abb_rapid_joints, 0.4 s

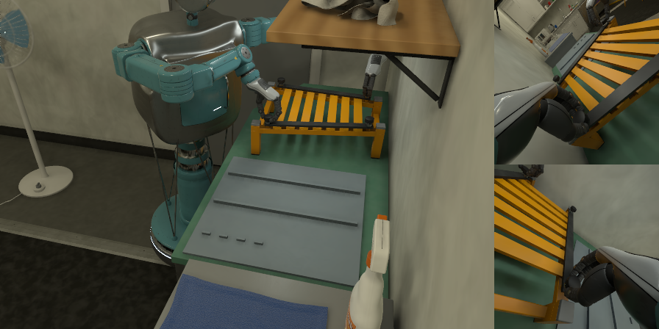R joints 105 2 -90 115 57 -87 90, 395 105 150, -1 0 -100, 91 42 -1, 20, tips 16 30 124, 23 65 124, 6 66 125. L joints 103 85 -90 72 124 -78 -69, 457 535 151, 0 0 -100, -59 81 0, 20, tips 16 -30 124, 25 -65 125, 7 -66 125. Torso joints 235. Base. Camera 1431 -701 852, -68 47 -57, 57 82 -1
T_ROB_R: MoveAbsJ [105.0,1.6,-90.5,114.6,56.9,-87.4,89.9], vmax, fine, tool0;
T_ROB_R: g_MoveTo 20.3;
T_ROB_R: Set_thumb [15.7,30.1,124.0];
T_ROB_R: Set_index [23.3,65.2,124.5];
T_ROB_R: Set_middle [5.8,65.6,124.6];
T_ROB_L: MoveAbsJ [103.4,84.9,-90.0,72.4,123.7,-78.1,-69.3], vmax, fine, tool0;
T_ROB_L: g_MoveTo 20.0;
T_ROB_L: Set_thumb [15.8,-30.2,124.1];
T_ROB_L: Set_index [24.7,-64.8,124.9];
T_ROB_L: Set_middle [6.6,-65.8,124.8];
Set_torso [234.8];
Set_base [0.0,0.0,0.0];

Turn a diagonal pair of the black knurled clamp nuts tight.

T_ROB_R: MoveAbsJ [105.9,-2.7,-90.8,112.1,57.9,-95.5,101.7], vmax, fine, tool0;
T_ROB_R: g_MoveTo 5.8;
T_ROB_R: Set_thumb [18.1,57.3,113.1];
T_ROB_R: Set_index [21.6,53.5,121.0];
T_ROB_R: Set_middle [5.2,52.8,119.4];
T_ROB_L: MoveAbsJ [110.7,80.0,-99.1,64.6,128.3,-85.8,-82.9], vmax, fine, tool0;
T_ROB_L: g_MoveTo 5.4;
T_ROB_L: Set_thumb [17.7,-57.1,112.7];
T_ROB_L: Set_index [21.8,-50.7,119.8];
T_ROB_L: Set_middle [5.5,-52.6,119.6];
